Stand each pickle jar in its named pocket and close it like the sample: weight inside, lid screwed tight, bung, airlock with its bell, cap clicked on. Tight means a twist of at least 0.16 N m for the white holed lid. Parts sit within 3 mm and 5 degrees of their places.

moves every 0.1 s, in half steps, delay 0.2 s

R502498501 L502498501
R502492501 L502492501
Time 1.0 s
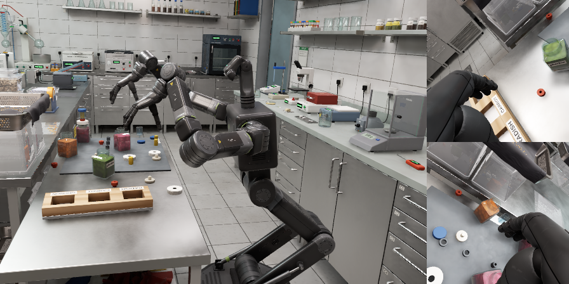C515 R401574693500600500401500488096t515488623i521606624m504606625r487607622l472604602e460570751 L440579594500600500599500512096t515512623i521394624m504394625r487393622l472396602e493584547

R504478501e509476501 L504480501e503484503
R506462500501500502500e516452504 L507462502501500502500e507470504
R509446501e520438504 L507448502e507458508
R507442502e518438497 L507442502e502456512
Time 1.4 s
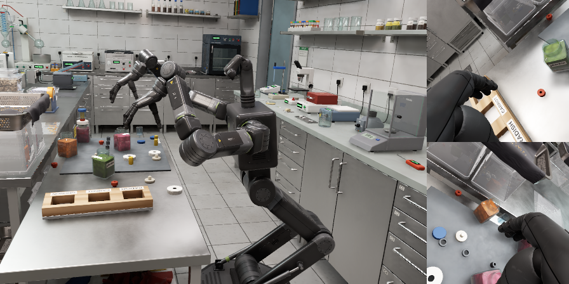C515 R401572693500600500401500488096t515488623i521606624m504606625r487607622l472604602e460569751 L440577594500600500599500512096t515512623i521394624m504394625r487393622l472396602e493583547

R502448501498500501500e513446496 L502450501e502460512
R500454500e513448496 L500454500498500501500e504460511
R498454501e514446498 L498454501e505458509
R501456502e511448496 L500456500e504460507
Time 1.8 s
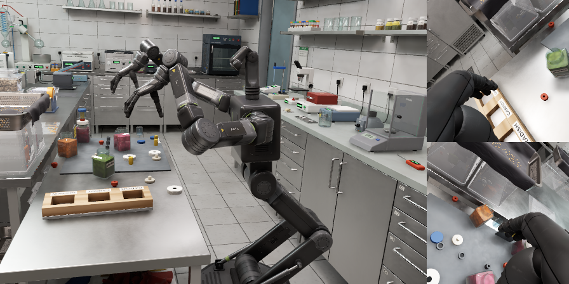C515 R402561693499600500401499488096t515488623i521606624m504606625r487607622l472604602e464556751 L441566594499600500599501512096t515512623i521394624m504394625r487393622l472396602e494574549

R502462501e510458497 L502462501500500500500e504466507
R502462501e508458498 L502460501e502466508
R500460500500500500500e507454496 L501458502e504464507
R501454502e509448495 L500454500e504458507
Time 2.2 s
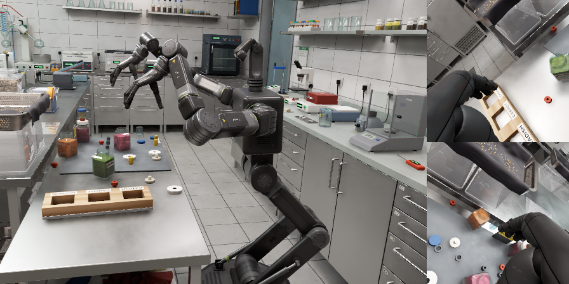C515 R401553693500600500401500488096t515488623i521606624m504606625r487607622l472604602e466546751 L441558594499600500599501512096t515512623i521394624m504394625r487393622l472396602e495567551

R501458502e508450498 L500458500e504462505
R500462500e508452500 L500462500e504464505
R500472500e506458500 L501470502500500500500e507468502
R501484502e504472501 L501482502e506480500
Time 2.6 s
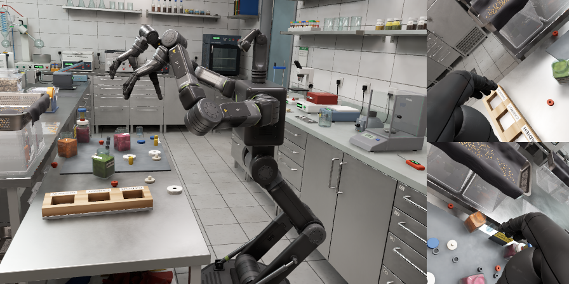C515 R401545693500600500401500488096t515488623i521606624m504606625r487607622l472604602e468537750 L440550594499600500599501512096t515512623i521394624m504394625r487393622l472396602e496559552

hold
R502498501500500500500 L502498499
hold
L504496501500500500500
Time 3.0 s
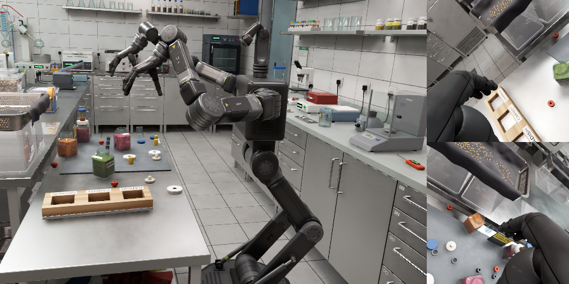C515 R401542693500600500401500488096t515488623i521606624m504606625r487607622l472604602e469531751 L440547594500600500599500512096t515512623i521394624m504394625r487393622l472396602e497554552

hold
L502496501
Rr500498500
Ri501500500m501500500r500475500l501490505
Ri502500500m502500500r501445484l504460505
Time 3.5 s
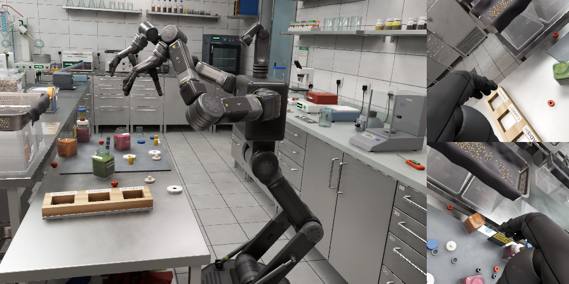C515 R401542693500600500401500488096t515488623i521606624m504606625r487607622l472604602e469531751 L440547594500600500599500512096t515512623i521394624m504394625r487393622l472396602e497555552

Ri502500500r502442458l507438483
Rr502464448l506450456
Rr501489467l503478457
Rr501499489l500499478
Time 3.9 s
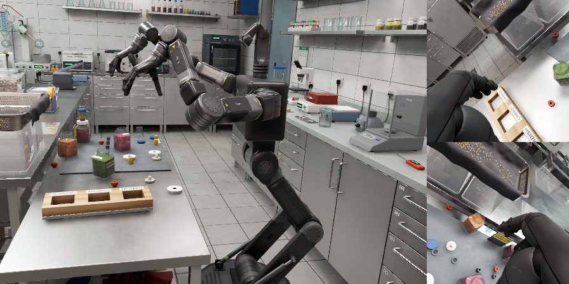C515 R401542693500600500401500488096t515488623i523605624m506606625r488551603l476560605e469531751 L440547594500600500599500512096t515512623i521394624m504394625r487393622l472396602e497554552

Rr501500498l500500494
R501502504t500503501i500494501m500497500r500500496l500501496 L506498498
R496522516500504500500t500509501i500488501m500491500 L520502483500506500500e525498478
R490546530500508500500t500512501i500486501m500488500 L536508466500510500500e551500455
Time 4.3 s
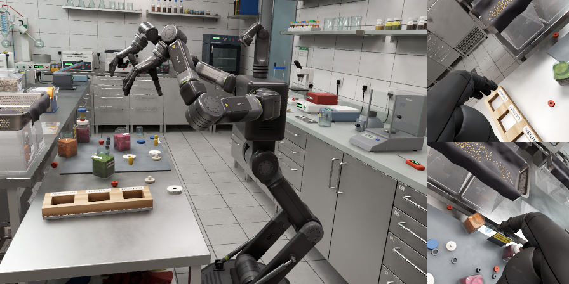C515 R401542693500600500401500488096t515488623i523606624m506606625r490540570l479539563e469531751 L440547594500600500599500512096t515512623i521394624m504394625r487393622l472396602e497554552

R488570543500512500500t500512500i501495500m500488500 L551518449500516500500e583498435
R486584548500512500500t500504500i501496500m500495500 L558528443500518500500e602502429
R484590551500514500500t500501500i501500500m501500500 L559538440500518500500e610508435
R484594549500514500500t500510501i500494500m500495500r500501498l501500499 L556548443502516499500e611516445
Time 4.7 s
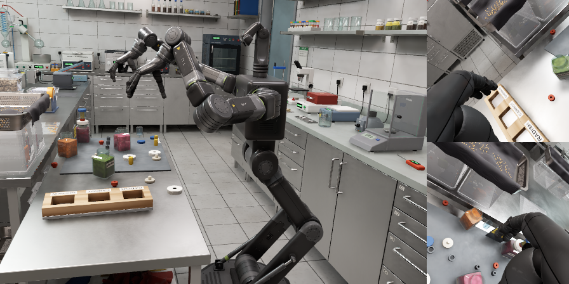C515 R399551698500600500400500493077t515500624i523592626m506594625r490540566l478539560e470535755 L445549588500600500600500506096t515512623i521394624m504394625r487393622l472396602e506554544

R485594546500512500500t500503500i500499500m500497500r500501500 L551554449502516499500
R485598546500512500500t500511500i499495500m500494500r500500499l500500499 L546558452499514498500
R485598546500512500500t500497500i500502500m500501500r500500501l500500501 L540554460499512498500
R486596544500510500500t500496500 L532542469500510500500
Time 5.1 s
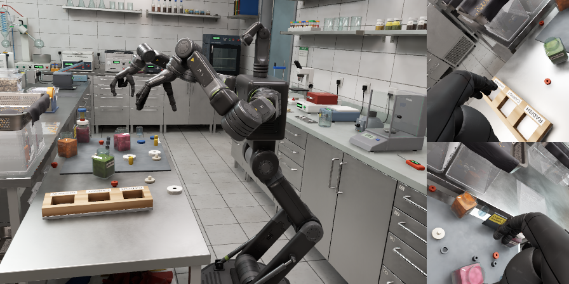C515 R396567707500600500400500501068t515506625i524588626m506590625r490540565l479539559e472545763 L455557578500600500600500495096t515512623i521394624m504394625r487393622l472396602e527557533

R488598541500510500500 L518522484
R488596541500510500500 L509506495
R490584535498510501500
R490566528 L501498502
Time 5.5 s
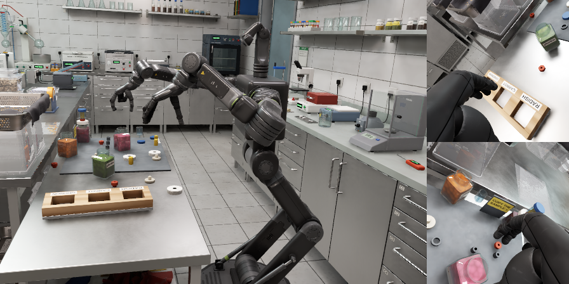C515 R392589716501600500400501509070t515505625i524590626m506590625r490540566l479539560e474553768 L462567570500600500599500487096t515512623i521394624m504394625r487393622l472396602e543558529

R496536516501504502500
R500512506
hold
hold
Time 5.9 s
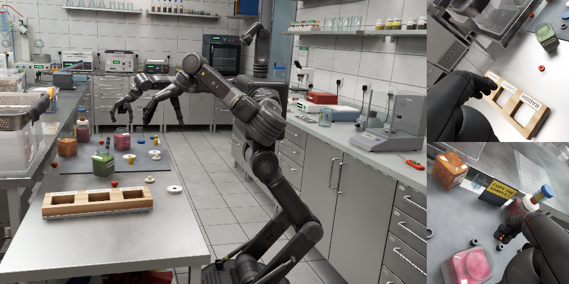C515 R390603722500600500401501514071t515504625i524590626m506590625r490540566l479539560e475559770 L462568570500600500599500487096t515512623i521394624m504394625r487393622l472396602e543558529

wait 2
R502496501
L503496503
R504494501
hold
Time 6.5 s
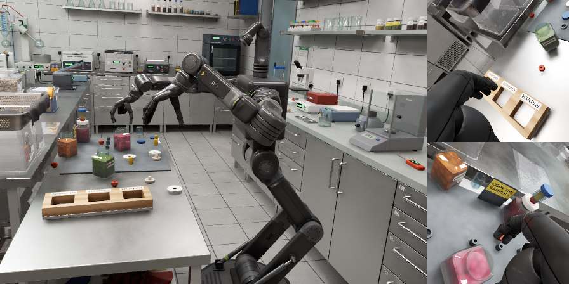C515 R390603722500600500401500514071t515504625i524590626m506590625r490540566l479539560e475559770 L462568570500600500599500487096t515512623i521394624m504394625r487393622l472396602e543558529

hold
hold
R498514501
R498532499
R499548498
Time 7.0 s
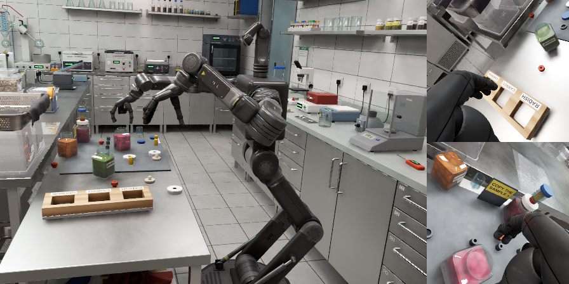C515 R391603721500600500401500514071t515504625i524590626m506590625r490540566l479539560e476559770 L462567570500600500599500487096t515512623i521394624m504394625r487393622l472396602e543558529

R499548498498500501500
R501542502
R502530501
R502516501
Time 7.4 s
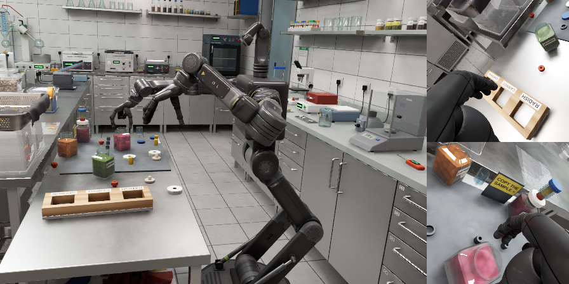C515 R390611721500600500401500514071t515504625i524590626m506590625r490540566l479539560e475562769 L462568570500600500599500487096t515512623i521394624m504394625r487393622l472396602e543558529

hold
hold
hold
Rt500503500i500496500m500495500
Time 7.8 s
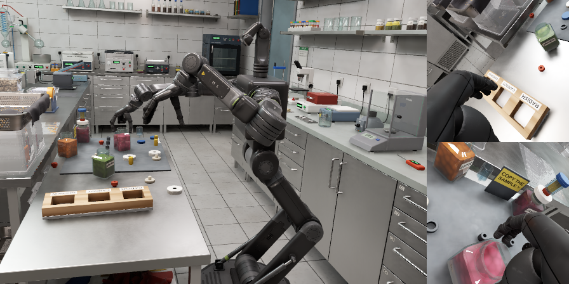C515 R390615721500600500401500514071t515504625i524590626m506590625r490540566l479539560e475564769 L462568570500600500599500487096t515512623i521394624m504394625r487393622l472396602e543558529

hold
Rt500503500i500496500m500495500
Rt500503500i500496500m500495500
R502498501t500503500i500496500m500495500
Rt500503500i500496500m500495500
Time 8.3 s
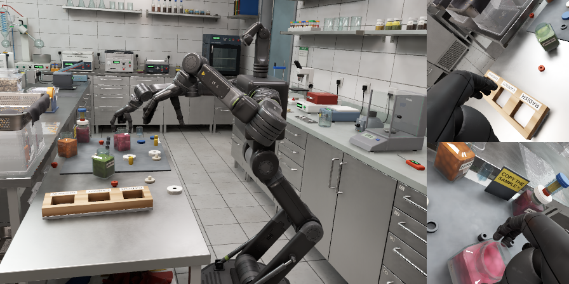C515 R390615721500600500401500514063t515507625i524585626m506584625r490540566l479539560e475564769 L462568570500600500599500487096t515512623i521394624m504394625r487393622l472396602e543558529

Rt500503500i500495500m500495500
Rt500503500i500495500m500495500
Rt500503500i500495500m500495500
Rt500504500i500499500m501500500
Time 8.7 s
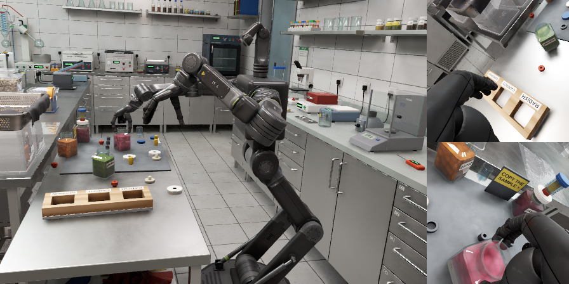C515 R390615721500600500401500514053t515511625i524580626m506578625r490540566l479539560e476564769 L462568570500600500599500487096t515512623i521394624m504394625r487393622l472396602e543558529

Rt500504500m500501500
Rt500504500
Rt500507499i499495499m500495499r500500499l500500499
Rt502524495i498485497m500486496r500500497l500500498
Rt503540487i498477495m499479493l501500497
Rt504544484i498475494m499478492r500500497
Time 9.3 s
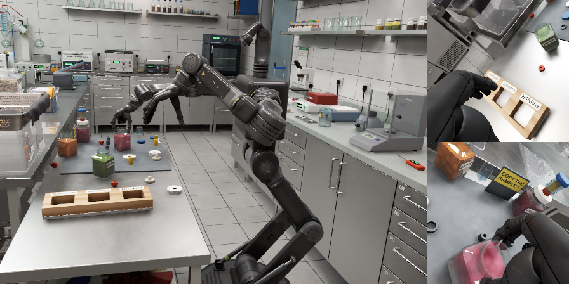C515 R390615721500600500401500514046t515516625i524578625m506577625r490540566l479539559e476564769 L462567570500600500599500487096t515512623i521394624m504394625r487393622l472396602e543558529

R502494501t504545483i498474494m500477492r500500497l501501497
R502490501i497474493r500500497
R500484500r500500497l500500498
R500476500r500500497l500500498
R502460499
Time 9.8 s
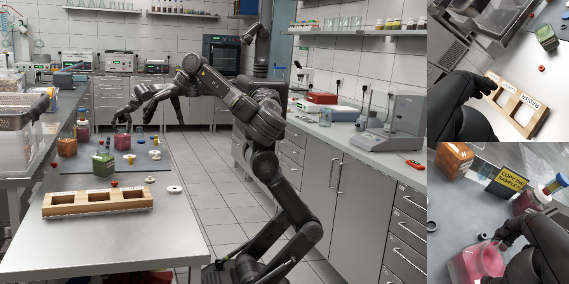C515 R390615721500600500401500514043t515517625i525576626m507575625r490540561l479540555e476564769 L462568570500600500599500487096t515512623i521394624m504394625r487393622l472396602e543558529

R504444501t505545482m499476491r500501497l500501498
R502442501
R502462499
R502484499t506545483r500501499l500501498
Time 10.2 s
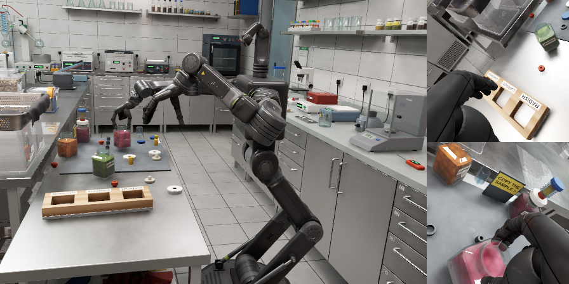C515 R390609721500600500401500514043t515517625i524576626m507575625r490540558l479541553e476562770 L462567570500600500599500487096t515512623i521394624m504394625r487393622l472396602e543558529

hold
hold
R498462492500494500500r499502499
R495428483498488501500
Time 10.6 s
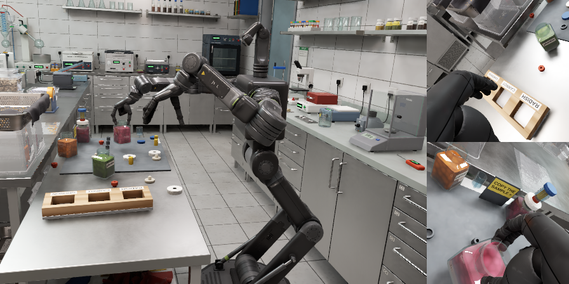C515 R390605721500600500401500514043t515517625i524576626m507575625r490541557l478542551e475560769 L462567570500600500599500487096t515512623i521394624m504394625r487393622l472396602e543558529

R492404473499486502500
R494408473498486501500
R492410473498484501500
R492418475498484501500
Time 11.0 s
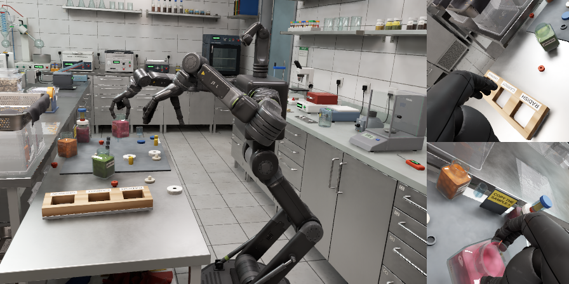C515 R389595718500600499400500508043t516517625i524576625m507575625r490543556l478542550e474556768 L462567570500600500599500487096t515512623i521394624m504394625r487393622l472396602e543558529

R495446485501488502500
R500474494
hold
hold
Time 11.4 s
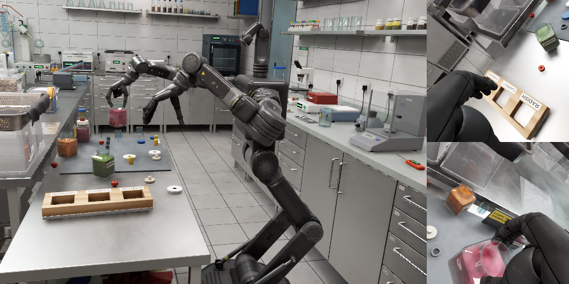C515 R387580713499600498400499498043t516517625i524576625m507575625r490543556l478542550e471550764 L462568570500600500599500487096t515512623i521394624m504394625r487393622l472396602e543558529

hold
hold
B499500505
B498500514
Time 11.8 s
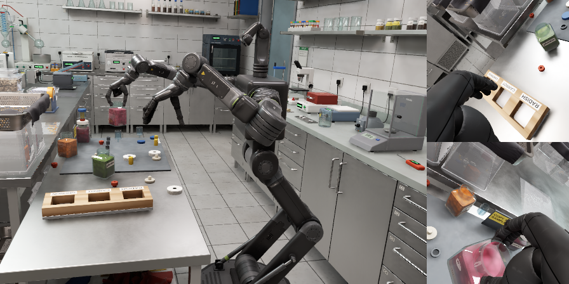C515 R387580713499600499400499497043t516517625i524576626m507575625r490543556l478542550e471550764 L462568570500600500599500487096t515512623i521394624m504394625r487393622l472396602e543558529

B497500524
B496501533
B495501542
B494500550
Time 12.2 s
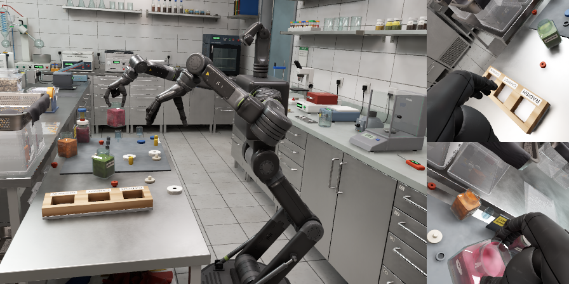C515 R386580707499600499400499494043t516517625i524576625m507575625r490543556l478542550e469550761 L467568567500600500600500491096t515512623i521394624m504394625r487393622l472396602e549558529

B493500558
B492501564
B491501570
B490501575
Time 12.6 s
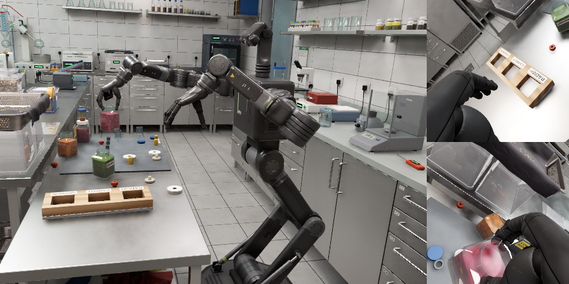C515 R384580686500600499402499482043t516517625i524576626m507575625r490543556l478542550e458550748 L482568557500600500600500503096t515512623i521394624m504394625r487393622l472396602e572558530

B490500579
B490500580
B490501581
B490501581
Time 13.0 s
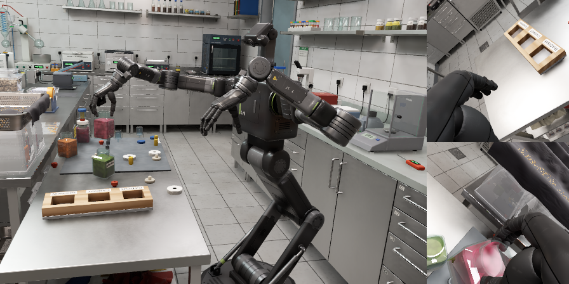C515 R389580645500600499409499458043t516517625i524576625m507575625r490543556l478542550e447550725 L515568544500600500596500527096t515512623i521394624m504394625r487393622l472396602e605558538

B490500580
B490500578
B490501573
B491501567
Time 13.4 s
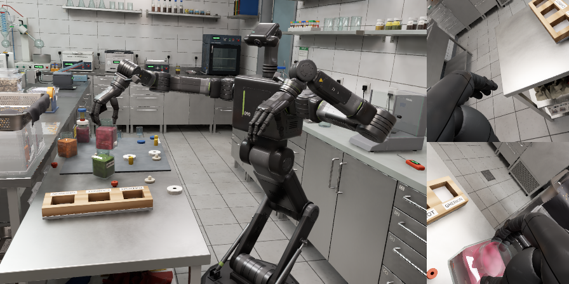C515 R401580612500600499420499440043t516517625i524576626m507575625r490543556l478542550e440550699 L545568539500600500588500547096t515512623i521394624m504394625r487393622l472396602e639558555

B492501561
B493500554
B494500546
B496500538
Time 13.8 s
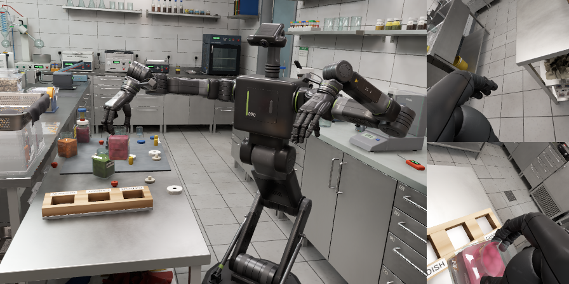C515 R422580578500600499436499423043t516517625i524576625m507575625r490543556l478542550e439550675 L580567542500600500575500567096t515512623i521394624m504394625r487393622l472396602e664558576

B497501529
B498500520
B499500509
hold
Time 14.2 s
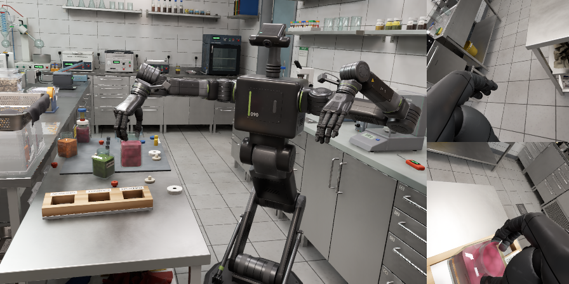C515 R435580564501600499446499416043t516517625i524576625m507575625r490543556l478542550e441550662 L596567546500600500566500575096t515512623i521394624m504394625r487393622l472396602e675558590

hold
hold
hold
hold
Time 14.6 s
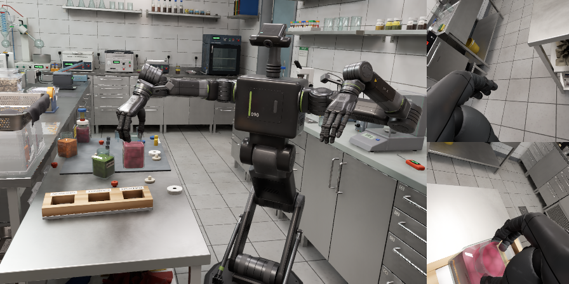C515 R437580562501600499447499415043t516517625i524576626m507575625r490543556l478542550e441550660 L598568547500600500565500576096t515512623i521394624m504394625r487393622l472396602e677558592

R501538504
R499582504
R497612505
R497600505t504545482i498475493
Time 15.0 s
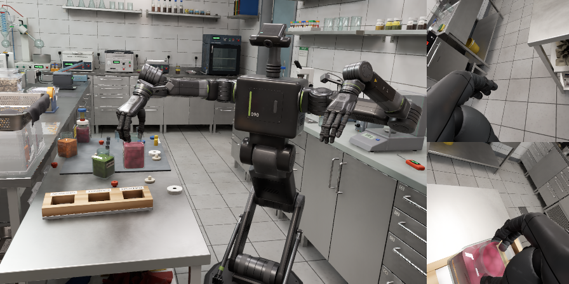C515 R437582562501600498447499415043t516517625i524576625m507575625r490543556l478542550e441551661 L598567547500600500565500576096t515512623i521394624m504394625r487393622l472396602e677558592

R501564504
R503522503
hold
hold
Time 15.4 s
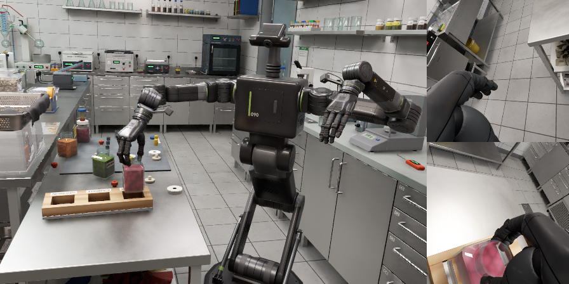C515 R437602562501600499447500415043t516517625i525576626m507575625r490543556l478542550e440560663 L598568547500600500565500576096t515512623i521394624m504394625r487393622l472396602e677558592

R499494504499502498500
R499494502
hold
R501498502
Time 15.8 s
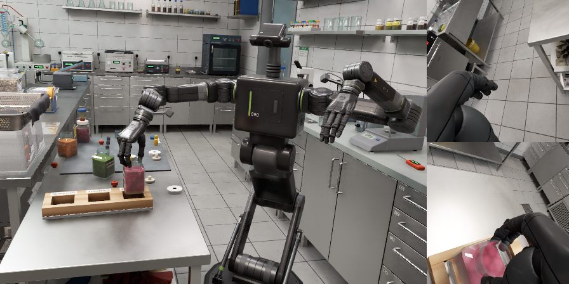C515 R437602562501600498447499415043t515517624i525576625m507575625r490543556l478542550e440560663 L598567547500600500565500576096t515512623i521394624m504394625r487393622l472396602e677558592

R498504501
R498508501501502502500
R498508501
R501506502
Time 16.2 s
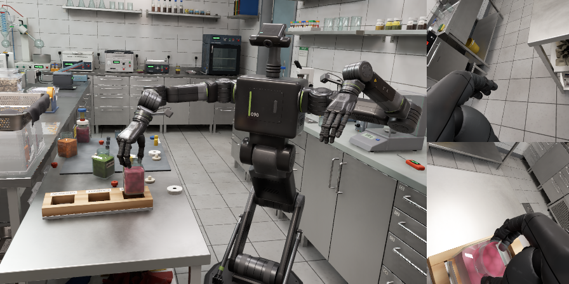C515 R437603562502600498447500415043t515517624i525576625m507575625r490543556l478542550e440560663 L598568547500600500565500576096t515512623i521394624m504394625r487393622l472396602e677558592

R501506504
R501510504
R501516504
R501520502
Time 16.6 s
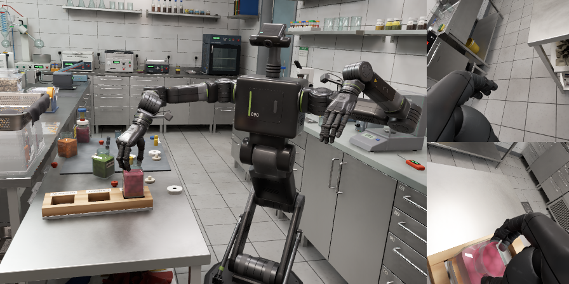C515 R436606562501600499446499416043t515517624i525576625m507575625r490543556l478542550e440561662 L598568547500600500565500576096t515512623i521394624m504394625r487393622l472396602e677558592

R501522502
R501520502t506545482m498477491
R501516502
R501508502
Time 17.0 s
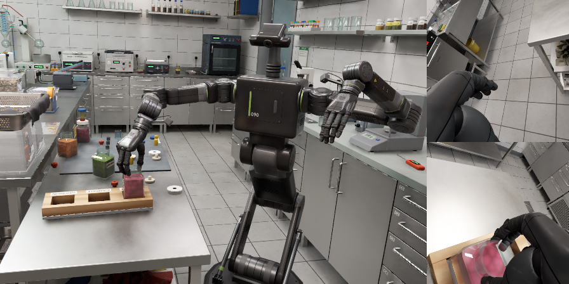C515 R436610562501600499446499416043t515517624i525576625m507575625r490543556l478542550e440563663 L598568547500600500565500576096t515512623i521394624m504394625r487393622l472396602e677558592

hold
hold
R501498502t504535490i497480496m499482495
Rt501512498i499493499m500494499
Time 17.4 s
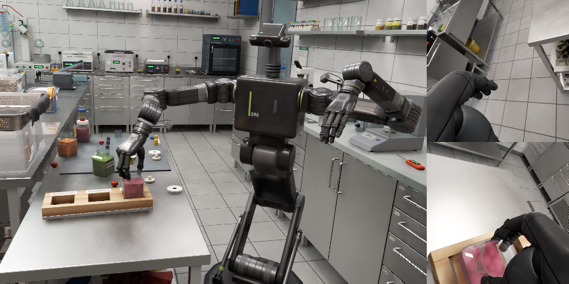C515 R436613562501600499446499416043t515517624i525576626m506575625r490543556l478542550e441564663 L598567547500600500565500576096t515512623i521394624m504394625r487393622l472396602e677558592

Rt500499500i500501500m500501500
Rt500499500i500501500
Rt500499500i500502500m500501500
Rt500499500i500502500m500502500
Rt500495500i500505500m500505500r500499501l500499501
Rt500491499i500509499m500511499r500499502l501497503
Rt500490500i499511500m500512500r500498506l500499504
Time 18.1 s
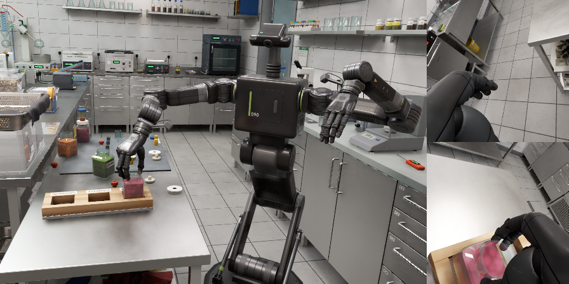C515 R437613562501600499446499416049t515514625i525579626m506578626r490543556l478542550e441564662 L598568547500600500565500576096t515512623i521394624m504394625r487393622l472396602e677558592

Rt500494500i499506500m500506500r500499504l501498504
R499498504t500498500i499501500r501497504l501499505
Rr500498504
R499496502t500501500r500499503l500501503
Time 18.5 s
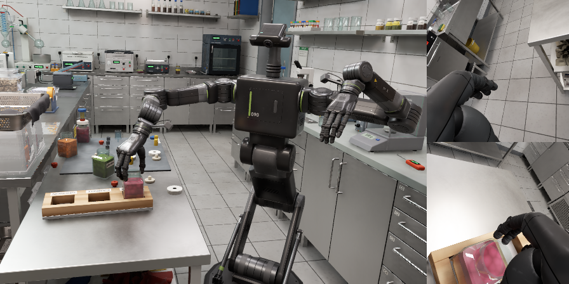C515 R437613562501600499446499416071t515504624i524590626m506590626r490541561l478540555e441565662 L598568547500600500565500576096t515512623i521394624m504394625r487393622l472396602e677558592

R499486502l500500502
R501470502r500501501
R501446502r500501501
R501434502r500501501
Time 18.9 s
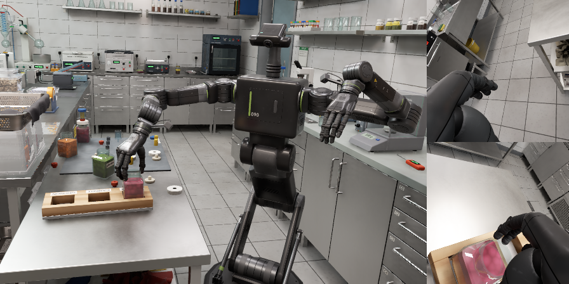C515 R436613562501600499446499416069t515505624i524589625m506589626r490539564l478539559e441564663 L598568547500600500565500576096t515512623i521394624m504394625r487393622l472396602e677558592

R499450504
R501476504r500500501
hold
hold
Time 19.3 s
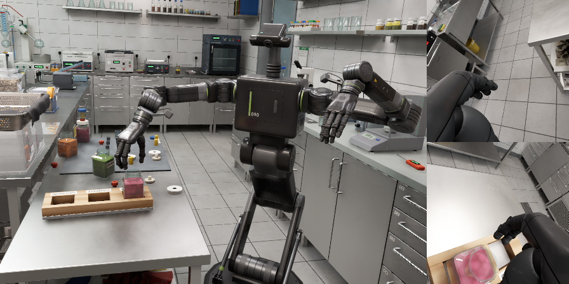C515 R437603562501600499446499416069t515505624i524589625m506589626r490540565l479539559e440560662 L598568547500600500565500576096t515512623i521394624m504394625r487393622l472396602e677558592

hold
R477492520497510497500t500499500i500501500m500501500
R454484541496522495500
R431476563494532494500
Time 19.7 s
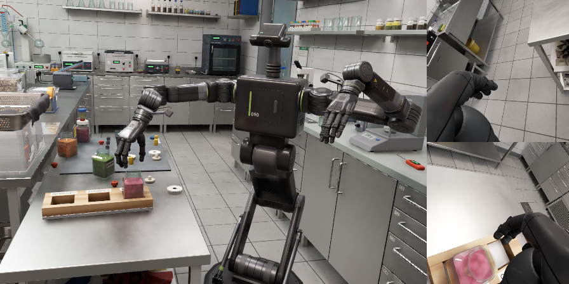C515 R436602562501600499446499416069t515505624i524589625m506589626r490540566l479539560e440560662 L598568547500600500565500576096t515512623i521394624m504394625r487393622l472396602e677558592

R420472573494536494500
R413476577493540492500
R413480577493540492500
R415484576491540492500
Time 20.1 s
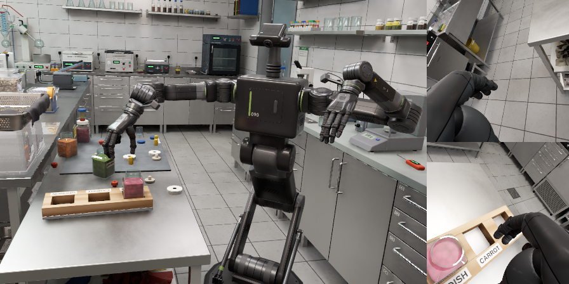C515 R423598574504600494429499430070t515504624i524590625m506590625r490540566l479539560e437559672 L598567547500600500565500576096t515512623i521394624m504394625r487393622l472396602e677558592

R415486576492540494500
R415490578493540496500
R415492578491540497500
R415496576491540497500
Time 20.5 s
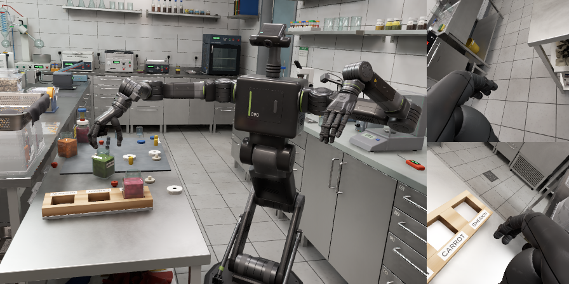C515 R406595589507599487412500452070t515504624i524590625m506590625r490540566l479539560e434558684 L598567547500600500565500576096t515512623i521394624m504394625r487393622l472396602e677558592

R417500576491540497500
R417504576491542497500
R417508576489542499500
R417512576489540499500
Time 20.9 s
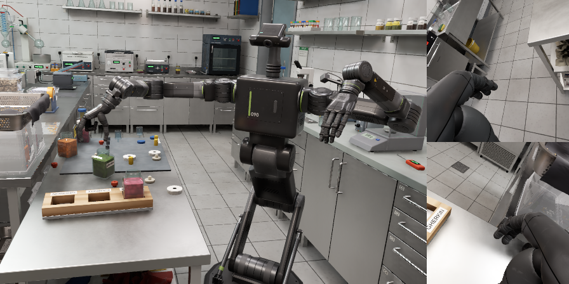C515 R389595604505598479402500478070t515504624i524590625m506590625r490540566l479539560e433558694 L598567547500600500565500576096t515512623i521394624m504394625r487393622l472396602e677558592

R417514576490540501500
R417518576490540501500
R420520573490540501500
R430520565492536502500
